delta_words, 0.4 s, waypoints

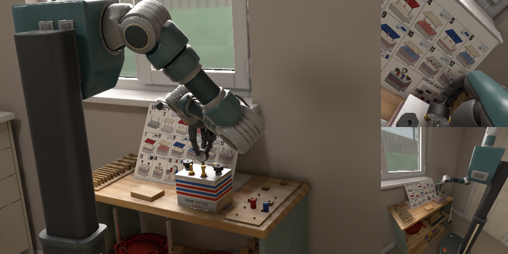R -2 526 1558, 1 100 -1, 59 0 80, 25, tips 14 27 124, 23 67 125, 6 68 125, -10 42 58, -21 40 53. Base. Camera 701, -2 27 96, 100 7 0

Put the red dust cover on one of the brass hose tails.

R right 60 up 14 near 38 tipaway 1 ccw 2 open 1t500499500i500500500m501499500r500499505l500499505 B500500500
